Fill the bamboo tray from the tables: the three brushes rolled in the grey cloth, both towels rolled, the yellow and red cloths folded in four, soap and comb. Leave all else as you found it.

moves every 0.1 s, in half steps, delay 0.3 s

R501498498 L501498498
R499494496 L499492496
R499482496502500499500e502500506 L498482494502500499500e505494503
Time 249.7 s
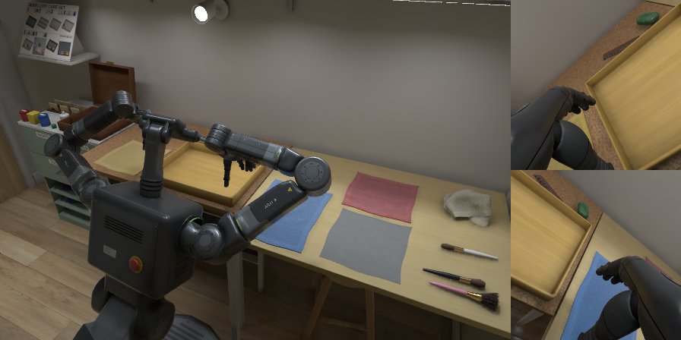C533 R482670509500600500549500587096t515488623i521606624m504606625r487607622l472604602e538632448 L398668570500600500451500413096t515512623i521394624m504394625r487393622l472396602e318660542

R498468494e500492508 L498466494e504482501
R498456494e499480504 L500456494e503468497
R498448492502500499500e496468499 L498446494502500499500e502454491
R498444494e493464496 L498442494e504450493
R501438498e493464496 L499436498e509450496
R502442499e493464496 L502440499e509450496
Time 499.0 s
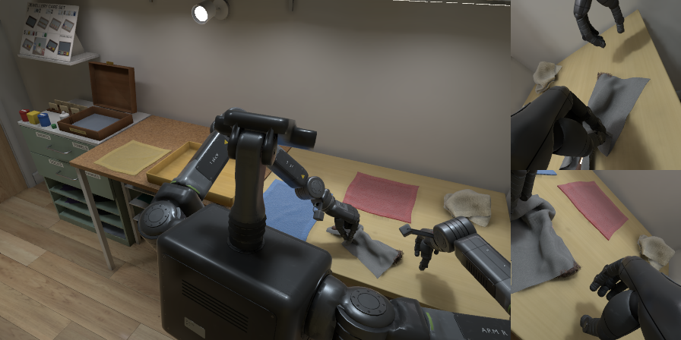C533 R618692430500600500525500597036t515521624i521573626m504572626r488573622l472575609e622640328 L573700462517598498402518509000t514458624i520450625m507455563r490457556l478458551e483606470

L466496513500500492500
L466496513500500492500
L464496513497500490500
L464494513497500490500
L464494513499500490500
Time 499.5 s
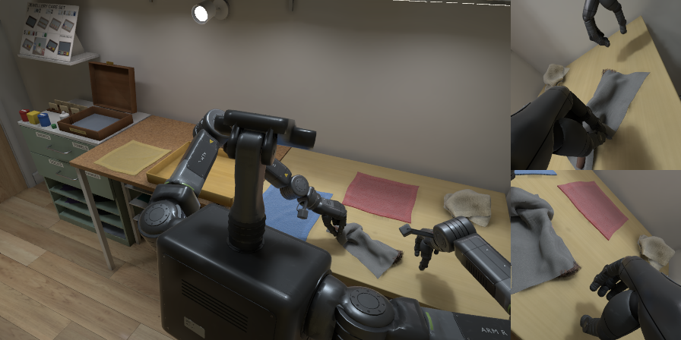C533 R618692430500600500525500597036t515521624i521573626m504572626r488573622l472575609e622640328 L564699466526597498404526509000t514459624i520450625m507455563r490457556l478458551e467612477

L466494513499500490500
L474496511
L485498506499500496500
hold
hold
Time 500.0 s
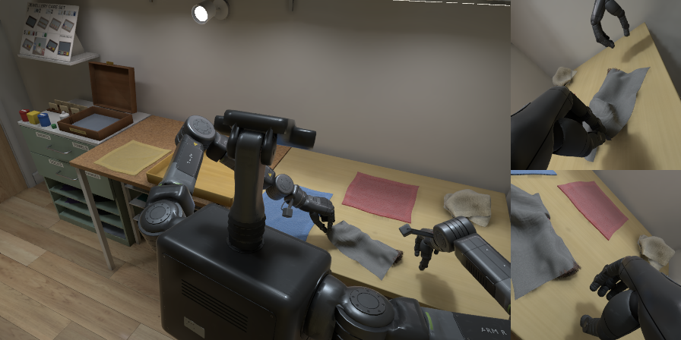C533 R618692430500600500525500597036t515521624i521573626m504572626r488573622l472575609e622640328 L557698470533594497406533509000t514459624i520450625m507455563r490457556l478458551e453619481

hold
hold
R477504506500494500500t500503500i500497500m500497500r500497500l500497500
R454514512500490500500t500505499m500498499
R440520516500488500500t500502500m500498500
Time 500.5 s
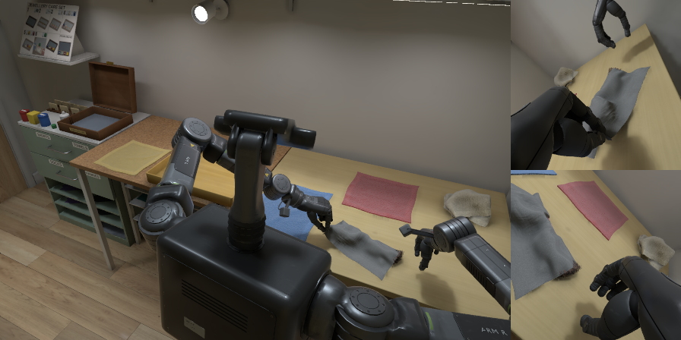C533 R618692430500600500525500597036t515521624i521573626m504572626r488573622l472575609e622640328 L557698470534594497406534509000t514459624i520450625m507455563r490457556l478458551e452619481

R440520516500488500500t500504499i500498499m500498499
R441520513500488500500t500508499i500495499m500497500
R441520513500488500500t500501500i500498500m500499500
R441520513500490500500t500498501i500501501
R446520514500490500500
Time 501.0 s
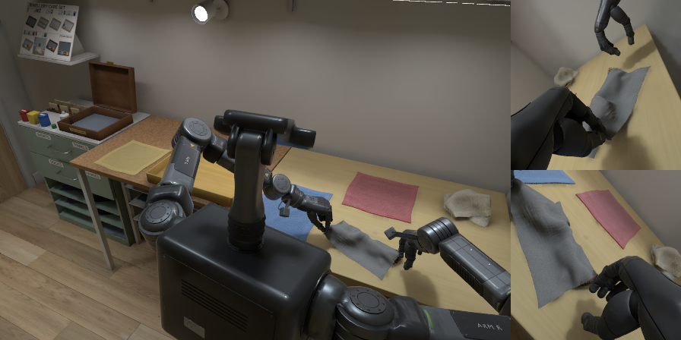C533 R607697433500600500517500599029t515525624i521569625m504569625r488570622l472572609e623642332 L557698470534594496406534509000t514459624i520450625m507455563r490457556l478458551e452619481

R461522510500492500500i500502500m500501500
R479524506
R490524503t500499500
R494524502500498500500e500504506
R494524502
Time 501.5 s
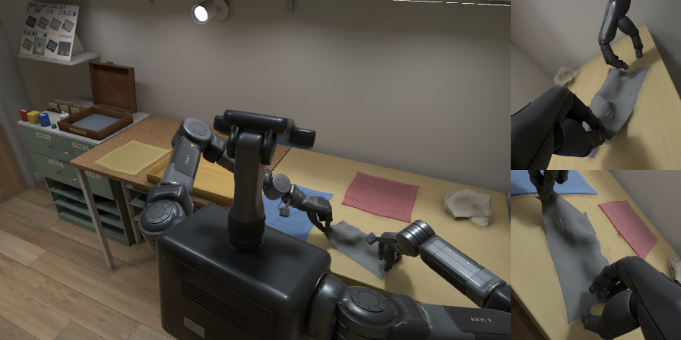C533 R595702436500600500509500600029t515525625i521569626m504569625r488570622l472572609e622646339 L556698470534594496406534509000t514459624i520450625m507455563r490457556l478458551e452619481

R494522502
R496518501
R498512501
R498508501
R498508499
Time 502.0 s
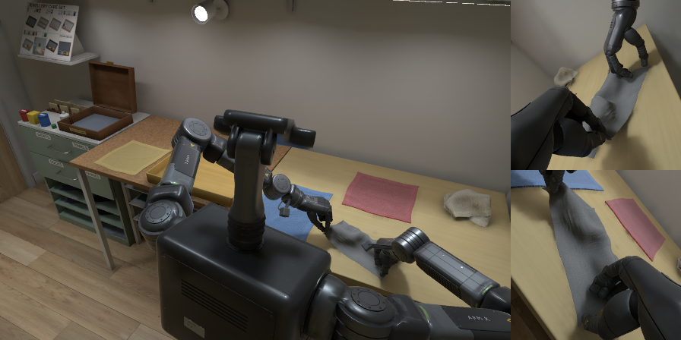C533 R594709437500600499508501600030t515524625i521569625m504569625r488570622l472572609e622648341 L556698470534594496406534509000t514459624i520450625m507455563r490457556l478458551e452619481

R498506499
hold
hold
hold
Rt501501500
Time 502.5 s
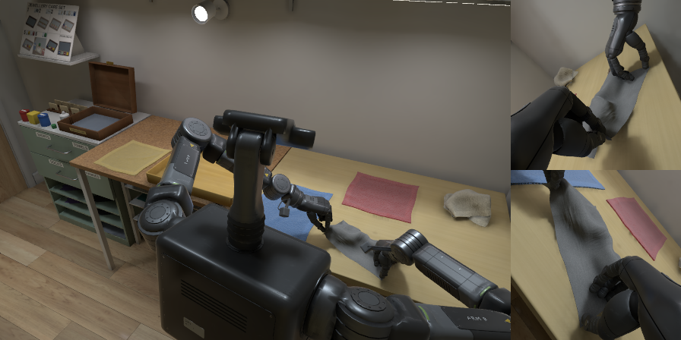C533 R594710437500600500508500600030t514524624i521569625m504569625r488570622l472572609e622649341 L556698470534594496406534509000t514459624i520450625m507455563r490457556l478458551e452619481

Rt501506500i500496500m500496500r500494500l500495500
hold
Ri500495500m500496500r500494500l500495500
Rt500506500i500495500m500495500r500494500l500495500
Rt500506500i500495500r500494500l500495500
Ri500495500m500495500r500494500l500495500
Rt501507499i500495500m500495500r500494499l500495500
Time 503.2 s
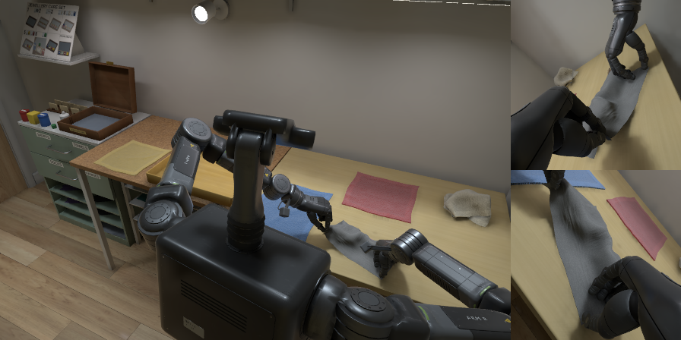C533 R594710437500600499508501600022t515527625i521564625m504565625r488563622l472566609e622649341 L556698470534594496406534509000t514459624i520450625m507455563r490457556l478458551e452619481

Rt501507499i500495500m500495500r500494499l500495500
Ri500495500m500495500r500494500l500495500
Rt500505500i500495500m500495500l500495500
Rt500504500i500495500m500495500r500495500l500495500
Rt500504500i500495500m500495500r500495500l500495500
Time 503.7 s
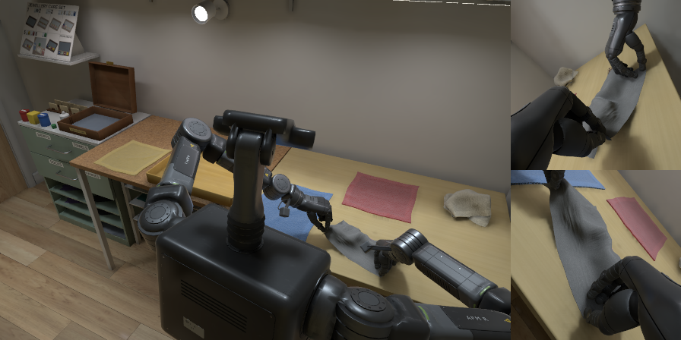C533 R594710438500600500508500600009t515534624i521557625m504558625r488554621l472559609e622649341 L556698470534594496406534509000t514459624i520450625m507455563r490457556l478458551e453620481

Rt500505500i500494499m500495500l501495500
Rt500506500i500494499m500495500l501495500
Rt500506500m500495500
Rt500507499
Rt500508499
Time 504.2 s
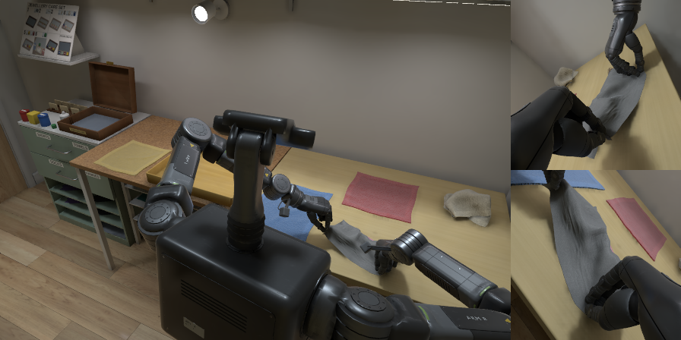C533 R594710438500600500508500600000t515538625i521550625m504551625r488547622l472551609e622649341 L556698470534594496406534509000t514459624i520450625m507455563r490457556l478458551e452619481

Rt501507498i500497499
Rt501514495i499494498m501496498
Rt502521492i498490496m501494497
Rt502521492m501494497
Ri499489495
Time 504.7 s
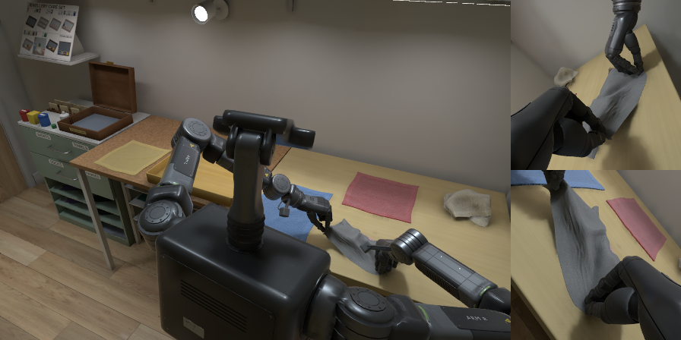C533 R594710438500600500508500600000t515539626i522548625m504549626r488547622l473549609e622649341 L556698470534594496406534509000t514459624i520450625m507455563r490457556l478458551e452619481

hold
hold
R499506496
hold
hold
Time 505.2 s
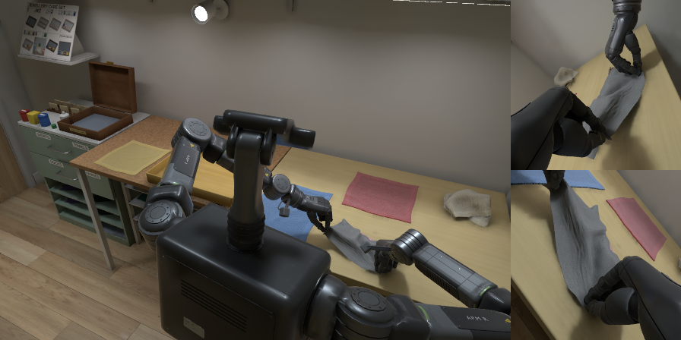C533 R594710438500600500508500600000t514543624i523548625m504547625r488547622l473549609e622649341 L556698470534594496406534509000t514459624i520450625m507455563r490457556l478458551e452619481

hold
R499506496500500500500
hold
hold
hold
R501498496
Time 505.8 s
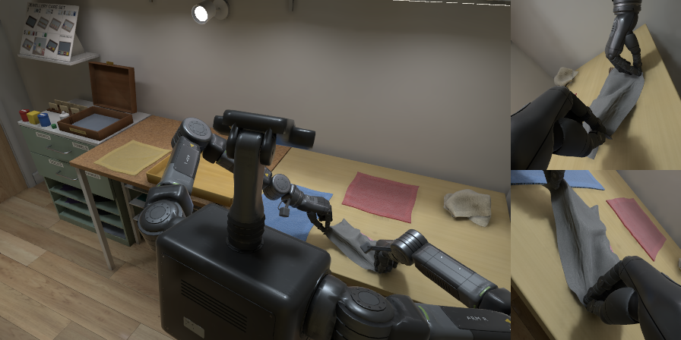C533 R594710438500600500508500600000t515544624i524548625m504547625r488547622l473549609e622649341 L556698470534594496406534509000t514459624i520450625m507455563r490457556l478458551e452619481

R503490497498502501500
R504482499
R502476499500504500500
R502476499
R502476499501504498500
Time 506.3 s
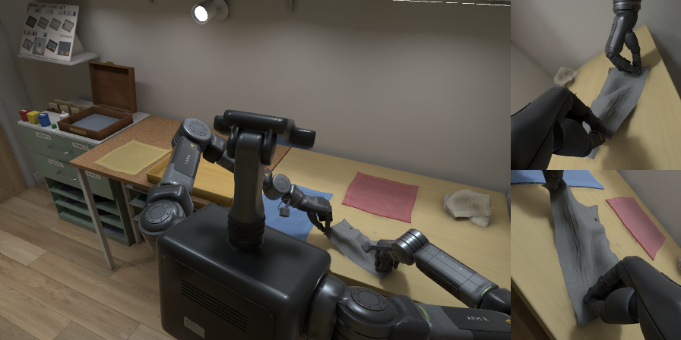C533 R595709437500600500509501600000t514545624i524549625m504547625r488547622l473549609e622648341 L557698470534594496406534509000t514459624i520450625m507455563r490457556l478458551e452619481

R504476501
R504478501500504500500t500498500i497501500m500504500r500504500l500504500
R504478499
R502480499t501500500m500503500
R500484500500502500500t501503500i499497499m500501500
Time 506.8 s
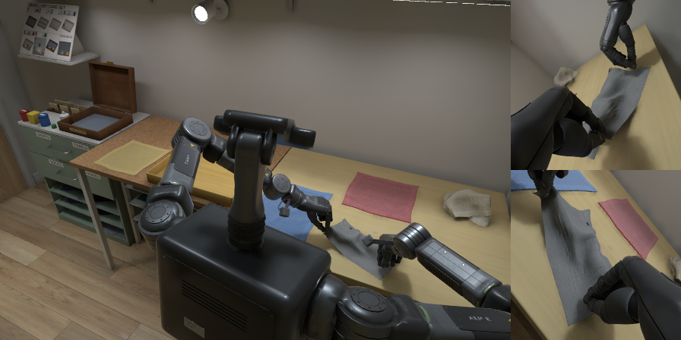C533 R596704438500600500511500599000t515545624i524549625m504547625r488547622l473549609e622647340 L556698470534594496406534509000t514459624i520450625m507455563r490457556l478458551e452619481

Rt501503499m499500500
Rt500502499i500497499m499500500
Rt500500499i500498499m499501500
Rt500501499m500501500
Ri500498499
Rt501502499i499497499
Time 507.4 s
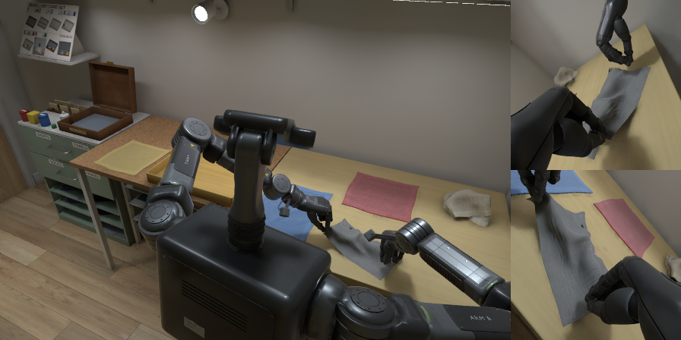C533 R596701438500600500513500599000t514544624i522552626m503550625r488551622l473553609e622645340 L556698470534594496406534509000t514459624i520450625m507455563r490457556l478458551e452619481

R496498499
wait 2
Ri500498499
Rt500502499
hold
R498500501t500499499i500501500m500502500r500502500l499502500
R494506502502500499500t500489501i501510501m499511501r499509500l498511501
R490510503502502499500t500477501i500520501m499519501r499521501l499518501
R488510501504502499500t500476501i500522500m500521500r500517500l501521500
